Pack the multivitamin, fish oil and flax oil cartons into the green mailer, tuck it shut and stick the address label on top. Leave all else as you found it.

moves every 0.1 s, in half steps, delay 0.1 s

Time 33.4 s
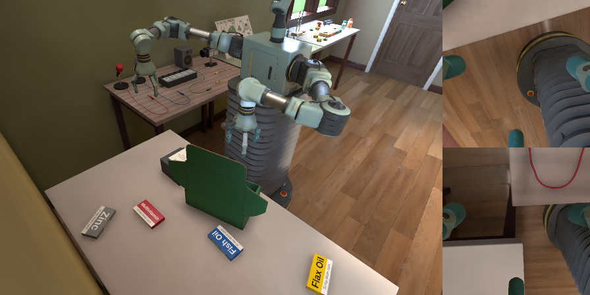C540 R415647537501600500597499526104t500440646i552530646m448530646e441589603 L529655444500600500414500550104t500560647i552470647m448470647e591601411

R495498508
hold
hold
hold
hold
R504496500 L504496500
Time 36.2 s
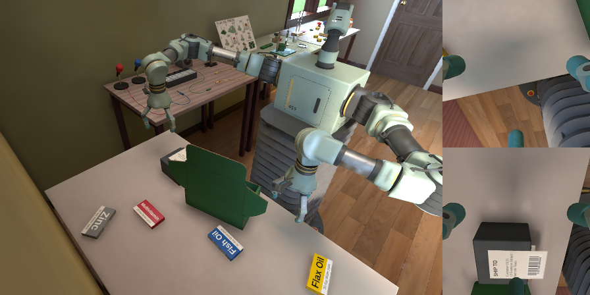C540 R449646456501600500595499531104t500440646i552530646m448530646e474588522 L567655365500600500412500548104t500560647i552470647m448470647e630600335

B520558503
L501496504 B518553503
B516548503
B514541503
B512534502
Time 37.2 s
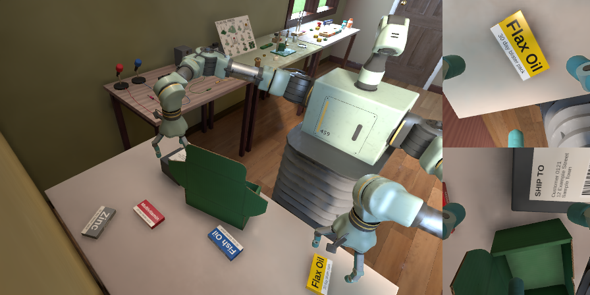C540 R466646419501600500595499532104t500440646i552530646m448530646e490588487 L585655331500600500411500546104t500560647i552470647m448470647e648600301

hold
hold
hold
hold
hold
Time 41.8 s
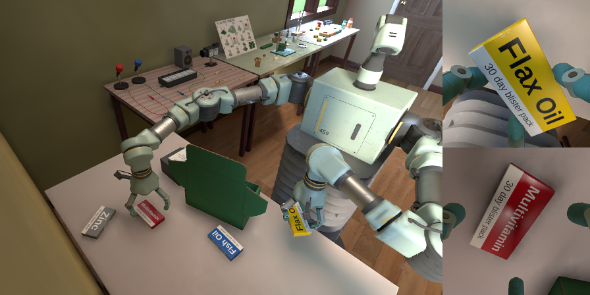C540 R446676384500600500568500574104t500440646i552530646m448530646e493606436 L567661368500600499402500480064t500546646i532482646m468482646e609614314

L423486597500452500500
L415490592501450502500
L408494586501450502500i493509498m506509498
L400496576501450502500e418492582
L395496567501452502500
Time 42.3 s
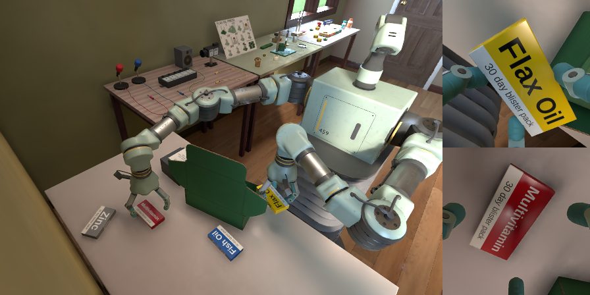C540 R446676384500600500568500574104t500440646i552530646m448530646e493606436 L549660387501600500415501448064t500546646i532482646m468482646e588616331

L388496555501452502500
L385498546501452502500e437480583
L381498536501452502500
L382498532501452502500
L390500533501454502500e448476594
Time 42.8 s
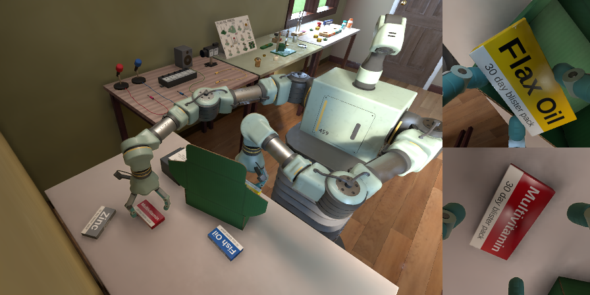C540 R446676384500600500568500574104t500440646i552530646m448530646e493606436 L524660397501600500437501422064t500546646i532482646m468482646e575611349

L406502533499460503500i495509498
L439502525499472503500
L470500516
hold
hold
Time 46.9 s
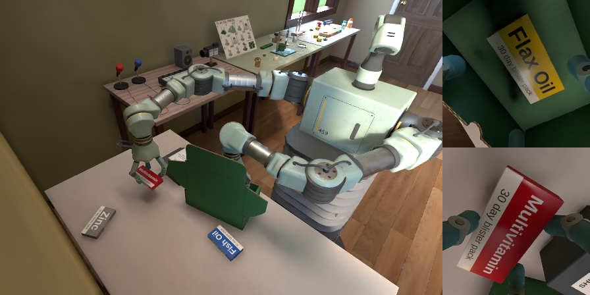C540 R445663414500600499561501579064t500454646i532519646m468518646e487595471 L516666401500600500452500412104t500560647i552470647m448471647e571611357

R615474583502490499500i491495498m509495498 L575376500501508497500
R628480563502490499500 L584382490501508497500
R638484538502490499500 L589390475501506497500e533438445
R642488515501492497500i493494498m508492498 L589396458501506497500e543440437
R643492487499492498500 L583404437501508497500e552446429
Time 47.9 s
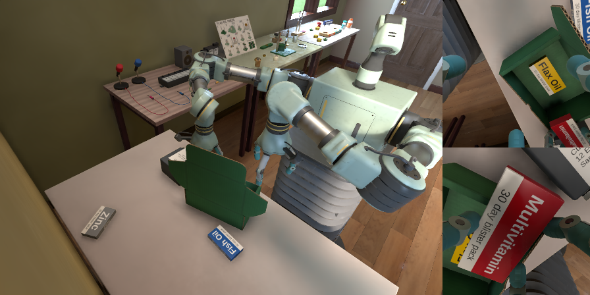C540 R496659415499600500550500586062t500455646i530519646m470520646e489593484 L542628377502600502443503418104t500560647i552470647m448470647e591586330

R601502417499492498500t500510499m506491497 L486488362502510499500
R591504434 L473502365501510497500
R562502460 L458520372499510498500
R533502481 L447538383500508500500
R513498495i496493498m506492498 L437560400500510500500
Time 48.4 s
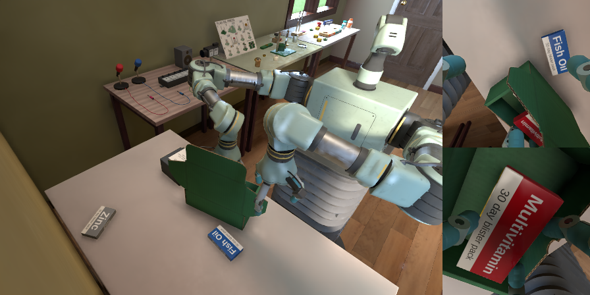C540 R512660402500600500547500588062t500454647i529518646m469518646e487594467 L536629350503600503438505422104t500560647i552470647m448470647e599583324

L429578420500510500500
L428596450500510500500
L431608481500510500500
L439616514500510500500e439582549
L447618541500510500500e441590552
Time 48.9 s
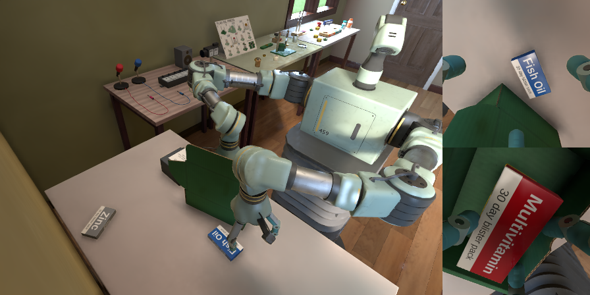C540 R512661402500600500547500588062t500454647i530518646m469518646e487594467 L521649340505600504433506426104t500560647i552470647m448470647e589594330

L459616562500510500500e451586551
Re501492497 L470612573501510502500e460582547
L481604569501510502500
L490590559503510501500
L497558537
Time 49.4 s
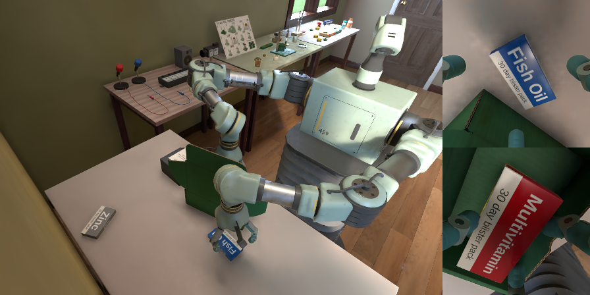C540 R512660402500600500547500588062t500454647i530518646m469518646e488593467 L515671353505600504427507431104t500560647i552470647m448470647e581610338

L501530521
L503508507500500500500
hold
Ri497494499m505492498
hold
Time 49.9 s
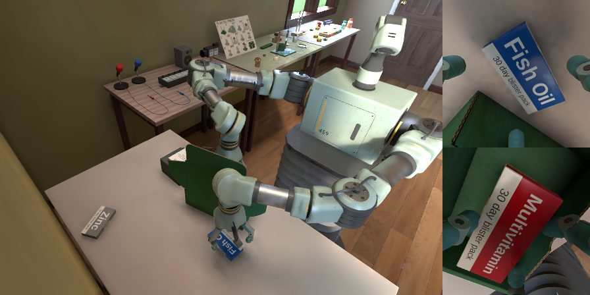C540 R512660402500600500547500588062t500454647i530518646m469518646e488593467 L514676356505600505427507432104t500560647i552470647m448470647e581612340

hold
R502498499 L504496499
R501498497
hold
R501498497
hold
L504496500
hold
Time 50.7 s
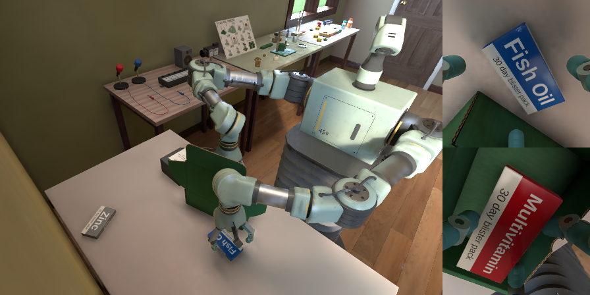C540 R512661401500600500547500588062t500454647i530518646m469518646e488593467 L514675356505600505427507432104t500560647i552470647m448470647e581612340

hold
R503520501 L508514504t500491500i494504500m507504500
R503544501 L508532505t500488500i490506500m511506500
R503564501 L511548507i490506500m511506500
R503566501 L508550505t500494500i490506500m511506500
R503566501 L508542504i490506500m510506500
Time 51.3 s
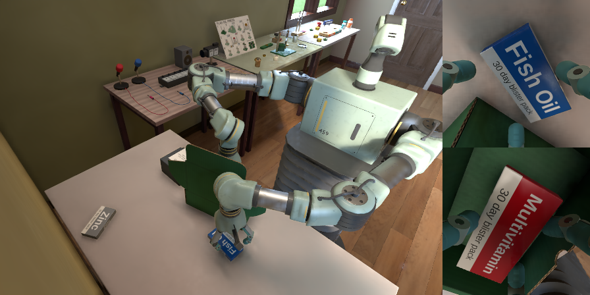C540 R511669401500600500547500588062t500454647i530518646m469518646e487598466 L515682356506600505427507432079t500548647i541476647m460477647e581617340

R503564501 L505528502t500494500i490506500m510506500
R504552500 L504514500t500488500i489506500m510506500
R502538499 Lt500498499i497502499m502502499
R502520499 Lt500495499i494505498m506504498
Lt500492498i490507497m510507497
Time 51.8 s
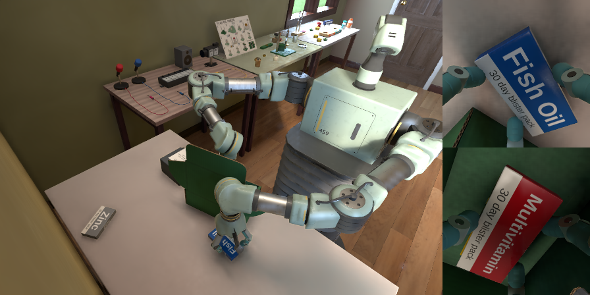C540 R512680402500600500547500588062t500454647i530518646m469518646e487604465 L515685357505600505427507432068t500546646i534479647m467479646e581619340

Lt500491499
Ri498493498m504492498 Lt500489499i490508498m510508498
L504502500
Lm509509498
R502500499t500506499i499497499m502496499
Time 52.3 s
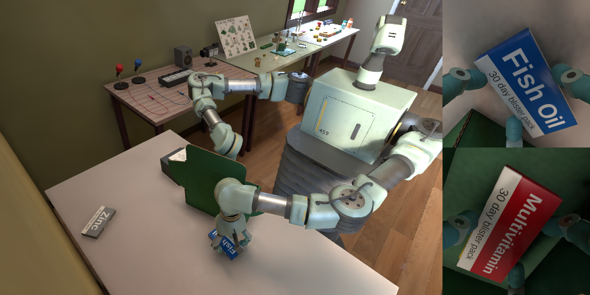C540 R512680401500600500547500588062t500454647i530517645m469518646e487605465 L515685357505600505427507432063t500544646i531479646m469480646e581619340

Rt500501500i500500501m500500501
R502502499t500499500i501501500m499501500 L505484496500498500500
Rt500498500i502501500m497501500 L507452491i493508498
Rt500497500i504502500m496501500 L513416478500496500500
Rt500492500i512506500m488506500 L522386462500494500500t500490498i492507497m508507497
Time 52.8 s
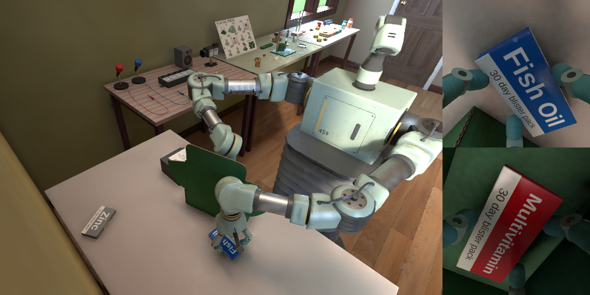C540 R511681401500600500547500588067t500451647i532519646m467520646e487605465 L516680355505600505427507432062t500545647i530481646m470481646e582615338

R505480502t500488500i518510500m483509500 L533372451498492501500
R504452500t500493500i514508501m487507500 L542366446498490501500
R501420504496504501500t500499500i507504500 L551366453498490501500e543424454
R495396510491512505500t500503500i502501500 L559366463498490501500
R488384524486522508500 L569368478498490501500
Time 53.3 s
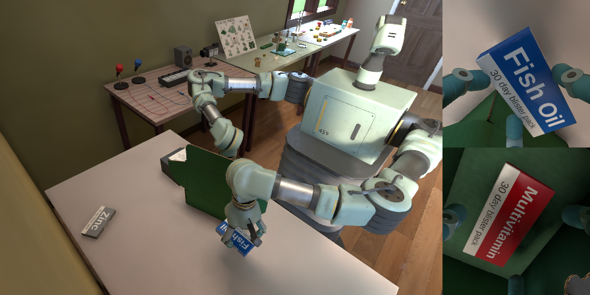C540 R511671402500600498549502587097t500442647i548528646m452528646e487599467 L524654345504600504432505427060t500545646i529481646m471481646e590599328

R477382541480530510500 L576372497498490501500
R467388555478534510500 L582382525498490501500
R457396567478534510500 L582394553500490500500i494505498
R451406574480532510500 L578414582500490500500
R445414581480530510500 L568438607500490500500
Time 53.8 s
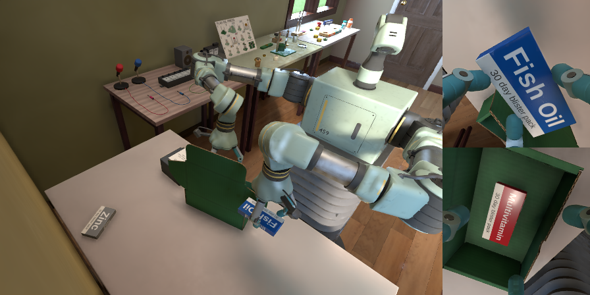C540 R504649412491598485566518573096t500444647i549528646m451528646e490591489 L539631351502600503437504422060t500545646i529481645m471481646e601585321

R443422586482530509500 L553466623498490501500
R439428589482530509500 L534490635498490501500
R443436586484526508500 L509514638498490501500
R448446577486522508500 L487534635500492500500e418540567
R461458560489516506500 L464552625500492500500m506508498e414550577
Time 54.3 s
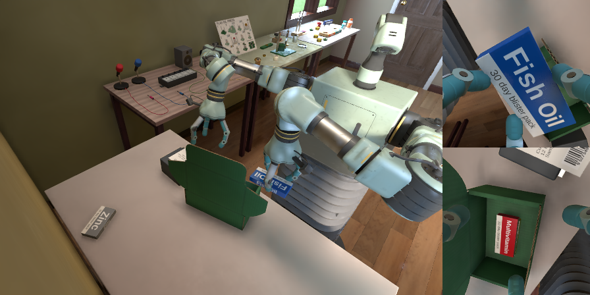C540 R491635429481595475578530556096t500444647i549528646m451528646e498593512 L544629377502600501443502418060t500544646i529481645m471481646e592586329

R477474534 L444564611501492502500e416558583
L425572590499490503500
L410578572499490503500
L401582554499490503500
L395586539499490503500
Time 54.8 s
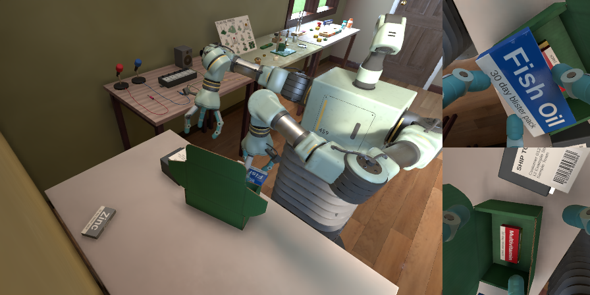C540 R488632434478594473579533552096t500444647i549528646m451528646e501594517 L529644396501600501448501414060t500545646i529481645m471481646e576596346

R504498500 L400586529499492503500
L415584524499492503500
L441566518499494503500i495506499
L467540510
hold
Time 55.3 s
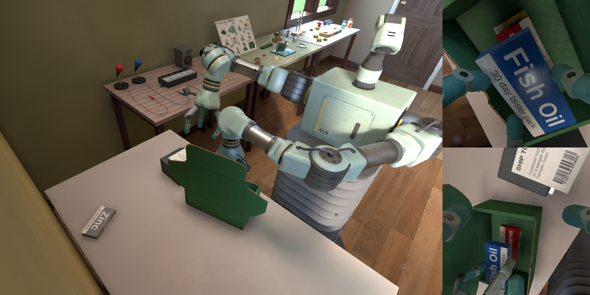C540 R488632434478594473579533552096t500444647i549528646m451528646e501594517 L512660401501600500453501412060t500545646i529481646m471481646e569605360

hold
hold
hold
L509522496
L515546494
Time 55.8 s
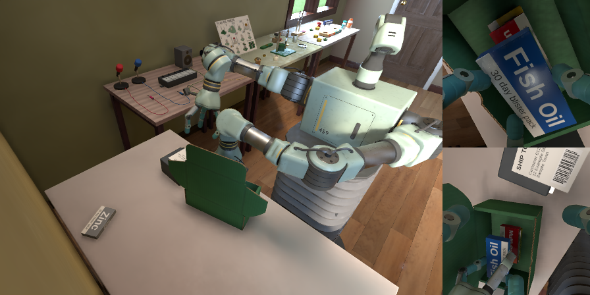C540 R488632434478594473579533552096t500444647i549528646m451528646e501594517 L512661401500600500453500412060t500545646i529481646m471481646e569606361

L517568494
L511570496
L507558497
L504542499e504538505
hold
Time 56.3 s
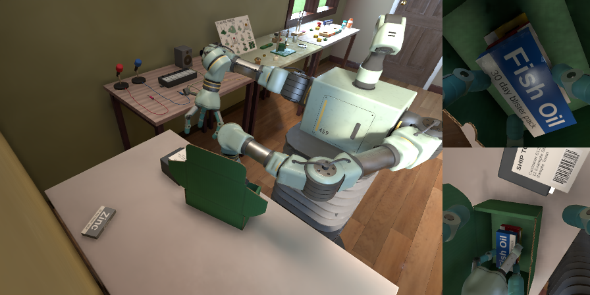C540 R488632434478594473579533552096t500444647i549528646m451528646e501594517 L513674400500600500453500412060t500545646i529482646m471482646e570615359

hold
hold
hold
R506500498 L503500501t500492499i497505499m505506499
R509502495 L503502501t500497500i499502500m502502500
R512506491 Lt500501500i501500500m499500500
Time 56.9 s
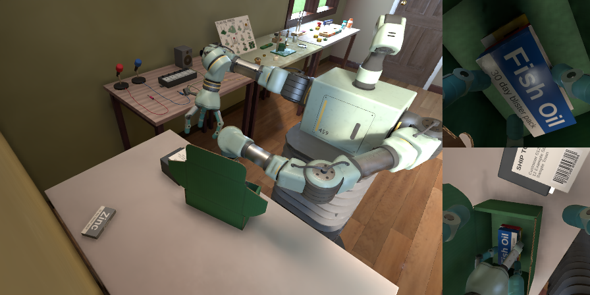C540 R488632433478594473579533552096t500444647i549528646m451528646e501594517 L513676400500600500453500412060t500545647i529481646m470481646e571617359

R510508488 Lt500502500i502499500m498499500
R508512486 Lt500503500i503498500m497499500
R503516486 L504492500t500503500i504498500m496498500
R501520485 L504466500501500502500t500512500i515492500m485492500
R501522480 L507432502503500503500i516492501m484492501
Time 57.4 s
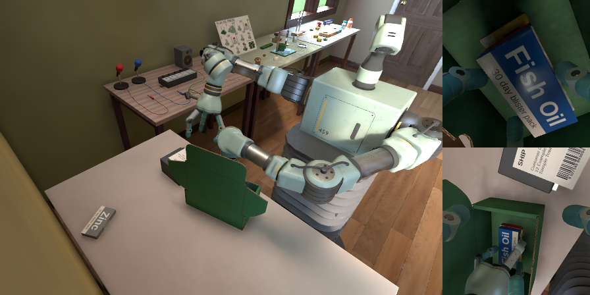C540 R489635431478594474579533552096t500444647i549528646m451528646e499595515 L513675400500600500453500412075t500552647i535478646m464478646e571616359

R502524478 L519404506513496512500t500506500i513494500m487494500
R508526476 L536390510523492521500t500499500
R515530473 L554388512530490527500
R523534470 L565390508533490530500
R532540466e483500466 L571394497535490532500i501500500e559528412
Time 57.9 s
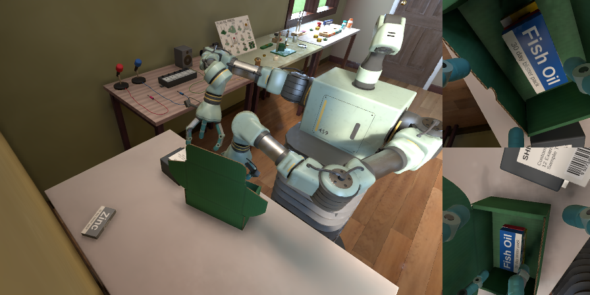C540 R490642426478594474579533552096t500444647i549528646m451528646e497595510 L520654403486598514457507410097t500557647i548472646m451472646e577612346

R543548460e479500456 L573400485537490531500e564538416
R564558455 L570404471537490531500e570544420
R581566448 L567410456535490530500e574544425
R588566450 L561416441535490530500
R582558456 L552424427535490532500
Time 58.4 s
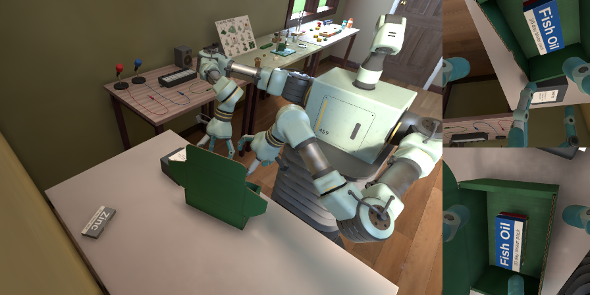C540 R502654416478594474579533552096t500444647i549528646m451528646e492596497 L532635397464586536460521411097t500556647i549472646m451472646e591620329

R558540472 L540432414535490532500
L529442408535490532500
L515452403535490532500
R504498500 L501462399535490532500
L489474397535490532500
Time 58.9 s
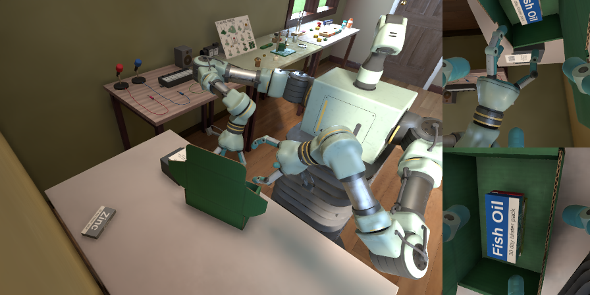C540 R509659413478594473579533552096t500444647i549528646m451528646e489598490 L537623379443564552461534415097t500556647i549472646m451472646e610634319

L480486396535488532500
L480506401533488530500
L484520412530490527500
L492522439520492520500
hold
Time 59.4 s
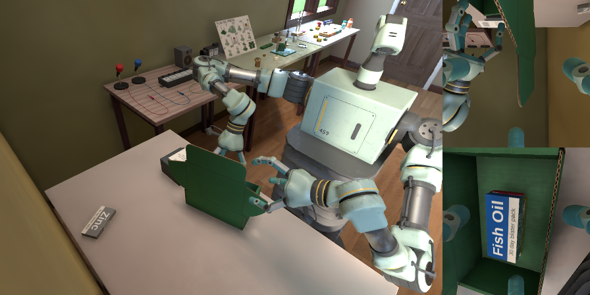C540 R509659412478594473579533552096t500444647i549528646m451528646e489598490 L532623360429539559458545421097t500556647i549472646m451472646e623650321

hold
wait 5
L503496503
hold
hold
hold
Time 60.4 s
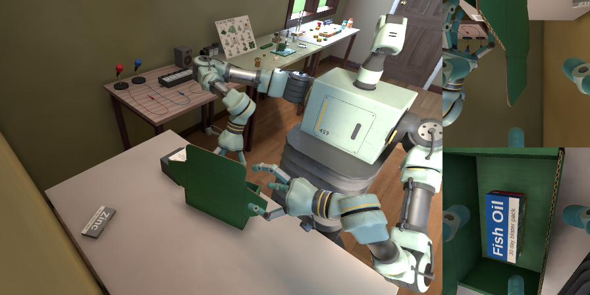C540 R509659413478594473579533552096t500444647i549528646m451528646e489598490 L532624359428537559458545421097t500556647i549472646m451472646e623652321

R502520499500498500500 L481508511t500496500i496502500m504502500
R504542499500496500500 L461518521t500495500m505503500
R504560499500488500500 L438530534i495503500
R503560497500482500500 L431532537496502501500t500497500i496502500m504502500
R503544497500474500500 L444522534484504504500t500497500i497502500m503502500
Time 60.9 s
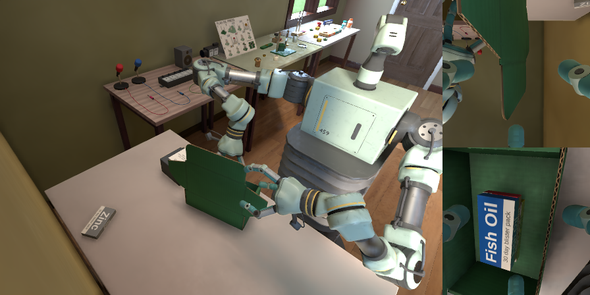C540 R509667412480594473576532556096t500444647i549528646m451528646e489602490 L524628363428537559458545421086t500551647i544475646m456474646e618653325

R505524496500472500500 L464504524471506507500t500496500i494503500m506504500
R505506496498478501500 L485492516460506508500t500485498i481511497m519511497e472460489
R506500498 L492486514454508509500t500499500i501500500m499500500
L496486512452508509500
R504498500500498500500 L495486515452508508500i510495501m489493502
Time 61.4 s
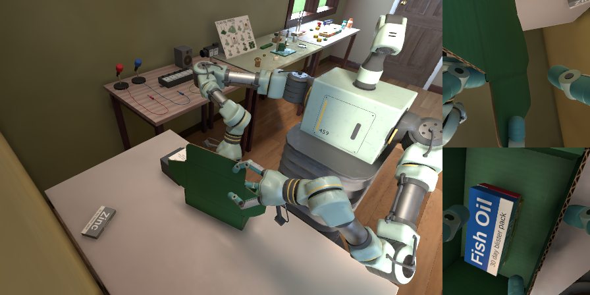C540 R510671411484594470568533565096t500444647i549528646m451528646e490604492 L518628367429547552452521415073t500546647i538477646m462479646e612646324

L497490516451506506500i507497500m493495500
L497492516450504504500t500501500m495496500
L500496517449502502500i504501500
L499500515449502502500i503503500m498497500
Rm500502501 L500506517449502500500m500497500
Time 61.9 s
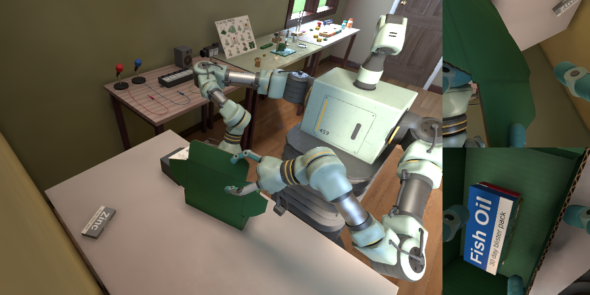C540 R510671411484594470568533565096t500444647i549528646m451527646e490604492 L518627370429560535449490414085t500548647i542470646m455476647e608633320

L499512515448502498500i502505501m501496500
L501520515447502496500i503506501m502496500
L501528515448500492500i504507501m503496500
R500498500 L502538512450496487500i506507501m504496501e465424509
Rm500502499 L502546510454492479500i508507501m505495501e459414516
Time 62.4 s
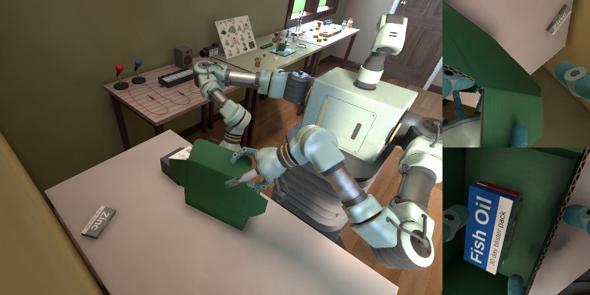C540 R510671411484594470568533565096t500444647i549528646m451528647e490604492 L518630372431571513448464422081t500548647i536471646m453479646e602619320

L502554506459488471500i509507501m505495501e456398521
Re499496496 L503556503465484464500i511507501m506494501e451404534
Rm501502500 L503552501471484464500i511507500m507494501e451418540
L503544501478484465500m507493501e454432543
L504530500485490476500m508494500e466456534
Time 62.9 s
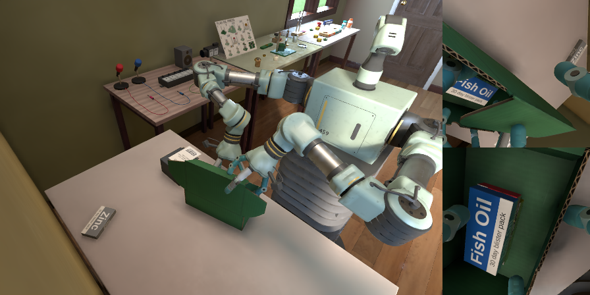C540 R510671411484594470568533565097t500444647i549528646m451529647e490604492 L518640373448584489447458427084t500548647i547481647m456474647e593601326

L506512500i504503500m507496500e482472520
L511486500498506494500i496496500m507499500e501476502
R504494500 L514460503503514497500i493494500m506500500
R503474503 L518438504506524498500i493494500m506501500
R496452508500498500500m501501500 L521426505506528500500m505501499
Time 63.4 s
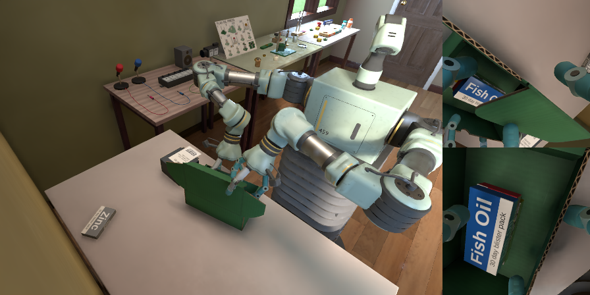C540 R510670412484594470568532565097t500444647i549528646m451529647e490603492 L520637373453587490441460430082t500548647i543477647m461469647e593594326

R468432516497492499500m501500500 L520432501507528502500m503502499
R436428524496484495500m500499500 L516446498508526504500m502503500
R403430532495476491500 L511462494507522506500m500503500
R383436536494472489500 L507472491507520506500m499503500
R376440534491468488500 L507476489507518506500m496504500
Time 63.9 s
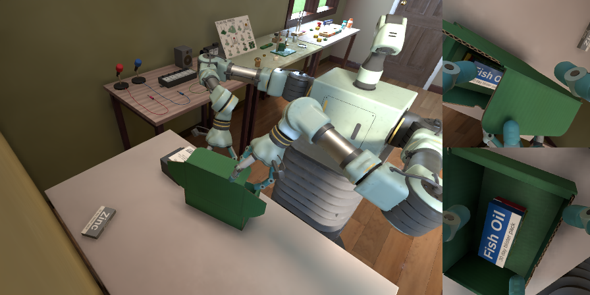C540 R496657416491594467562531572096t500444647i549528646m451529647e495599506 L522626373450586503430461440079t500548647i542476647m463474646e598592322

R377440531491466488500m500499500 L508478486507518508500m495502500
R391434517489464489500 L508482486507518508500
R406428501489464489500 L507488485508518510500
R430418477489462489500 L505492485508516510500
R447410456487460488500e472462425 L504498483506516511500
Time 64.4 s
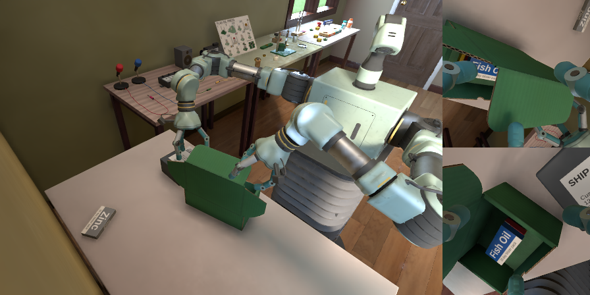C540 R475644419509591460546532583096t500444647i549528646m451528647e495597508 L523623371446583514425460447081t500548647i542476647m459476646e604596317

R469400435487456488500 L504504482507516512500
R483394421487454488500 L503508480507516512500
R494390410487454488500 L503510480507514512500
R498394409486454486500 L502508482506512511500
R504416415486456486500 L502504489
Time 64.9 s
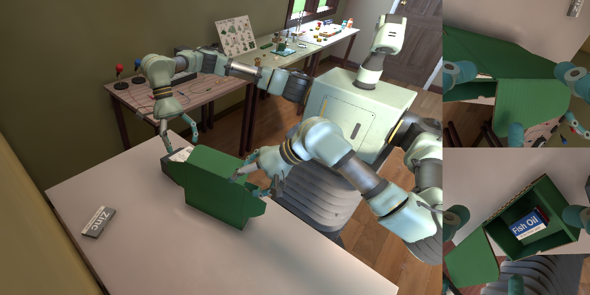C540 R470623403531586458521536591096t500444647i549528646m451528647e490587486 L522625367442578523423456453081t500548647i542476647m459476646e609603313

R510444426486458486500
R521492443488460485500 L502498499501502502500
R530530461489464487500
R531552475491470488500
R527550486495476491500
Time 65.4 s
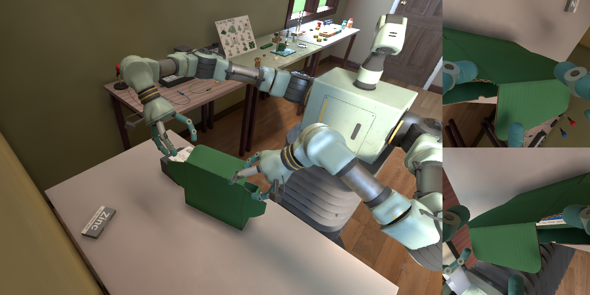C540 R474621392550578463500543590096t500444647i549528646m451528647e489586469 L522626366441577525423456454081t500548647i542476647m459476646e610605313

R518532491
R511516496
R508504499
hold
R505496502498500501500
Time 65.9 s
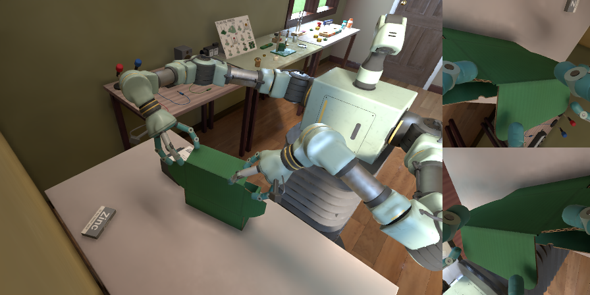C540 R476626391554577465496544590096t500444647i549528646m451528647e488589467 L522626366441577525423456454081t500548647i542476647m459476646e610605313

hold
L504498500
R504498500500500500500
hold
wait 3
R502512506513502495500t500504500i495497500m504498500 L506514500511500494500
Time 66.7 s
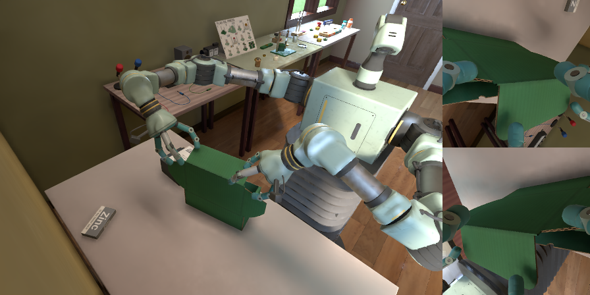C540 R476626391554576465496544590096t500444647i549528646m451528647e488589467 L522626366441577525423456454081t500548647i542476647m459476646e610605313

R502530510525504493500 L510530498522498485500
R500542511537508490500t500504500i495497500m504497500 L511544500529496476500
R501546508541508491500t500503500i497498500m504497500 L511546500532494471500
R502544510544510492500t500503500 L512544504531492469500
R502540512544512492500t500503500i495497500m505498500 L513542506530488467500
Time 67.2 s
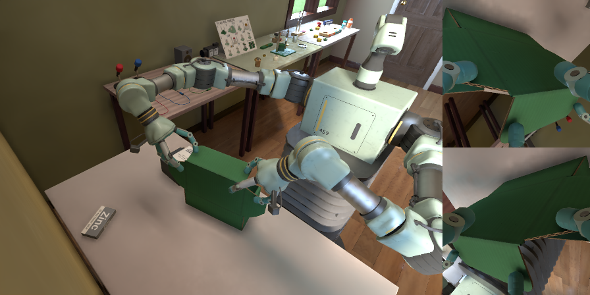C540 R475634393558579480502523597084t500449647i543524646m456525647e489589458 L524633367452579538419477445081t500548647i542476647m458476646e610612313

R502538512545514494500t500514498i482490497m518490497 L513540506530486467500
R504536511545514494500t500524495i471484492m530483492 L512536504530484465500
R508532510543514495500t500497500i505504501m500501500 L511532507529486468500
R510530509541514495500t500488502i516512503m494506501 L508526510527486470500
R517524511538514499500i523517504m491507501 L503520518525486471500i500497500
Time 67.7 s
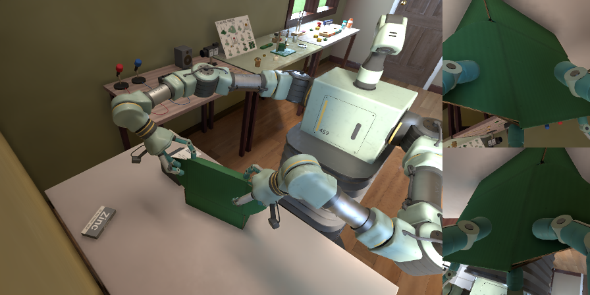C540 R476640396561579499512492599069t500456646i534516646m461525646e491590445 L527641368466579551423508436082t500548647i542478647m457473646e608617315

R525518510537514501500i517515501m494502501 L496514523521486471500
R537512507531514503500i512512500 L489510528515486473500i501496500m502506500
R541508506526512505500i507510500m498497501 L485508533511486477500m502507501
R546508508517510504500i502507500m499495501 L481508539503488486500i499495500
R548506510508508504500i498505500m500494501 L480506544497490493500i497495500m501509501
